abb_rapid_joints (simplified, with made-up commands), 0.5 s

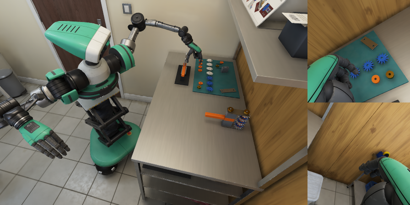R joints 144 111 -92 130 -83 72 -172, 416 -366 252, 30 9 -95, 92 25 31, 96, tips 15 -12 123, 21 106 124, 4 106 125, -13 107 122, -28 104 102. L joints 53 132 -48 102 116 -47 21, 387 608 192, 7 -12 -99, -82 -57 1, 50, tips 15 -3 125, 15 -92 125, 6 -44 74, -10 -40 66, -21 -40 59. Torso joints 166. Base. Camera 909 -321 815, -50 49 -71, 71 71 -1
T_ROB_R: MoveAbsJ [143.9,111.0,-92.2,130.3,-83.3,71.8,-172.1], v10, fine, tool0;
T_ROB_R: g_MoveTo 96.0;
T_ROB_R: Set_thumb [15.0,-12.0,123.1];
T_ROB_R: Set_index [21.1,105.6,124.2];
T_ROB_R: Set_middle [3.9,106.3,125.3];
T_ROB_R: Set_ring [-12.5,106.7,121.6];
T_ROB_R: Set_little [-28.1,104.4,102.2];
T_ROB_L: MoveAbsJ [52.6,131.7,-47.6,102.2,115.9,-47.2,20.8], v10, fine, tool0;
T_ROB_L: g_MoveTo 50.0;
T_ROB_L: Set_thumb [15.2,-2.7,124.5];
T_ROB_L: Set_index [14.6,-91.7,125.3];
T_ROB_L: Set_middle [6.2,-43.6,74.4];
T_ROB_L: Set_ring [-10.1,-40.1,65.9];
T_ROB_L: Set_little [-21.1,-39.5,59.3];
Set_torso [165.7];
Set_base [0.0,0.0,0.0];

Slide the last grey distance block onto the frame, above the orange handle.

T_ROB_L: MoveAbsJ [51.7,130.8,-45.5,100.1,116.5,-48.6,21.8], v30, fine, tool0;
T_ROB_L: g_MoveTo 48.3;
T_ROB_L: Set_thumb [15.2,-3.7,124.5];
T_ROB_L: Set_index [14.6,-90.7,125.6];
T_ROB_L: Set_middle [6.2,-43.7,75.0];
T_ROB_L: Set_ring [-10.1,-40.1,66.8];
T_ROB_L: Set_little [-21.1,-38.5,59.3];
